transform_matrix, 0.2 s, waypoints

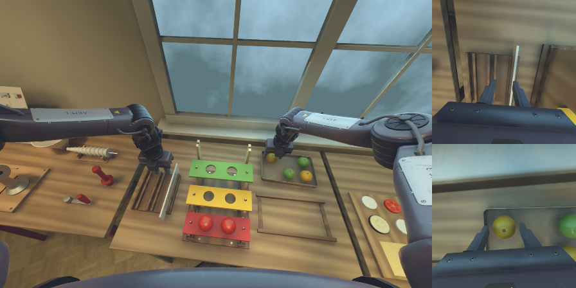R 619 -279 51, 17 -2 -99, -10 -99 0, 64. L 488 218 121, 0 0 -100, -13 -99 0, 36. Base. Head 0 50. Camera 135 0 723, 64 0 -77, 0 -100 0
right matrix: 0.980 -0.101 0.170 0.619 -0.099 -0.995 -0.021 -0.279 0.171 0.004 -0.985 0.051; gripper: 0.064
left matrix: 0.992 -0.130 0.000 0.488 -0.130 -0.992 -0.001 0.218 0.000 0.001 -1.000 0.121; gripper: 0.036
base: 0.000 0.000 0.000
head: 0.000 0.873

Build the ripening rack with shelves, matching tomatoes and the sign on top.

right matrix: 0.980 -0.101 0.171 0.618 -0.099 -0.995 -0.021 -0.279 0.172 0.004 -0.985 0.036
head: 0.002 0.873
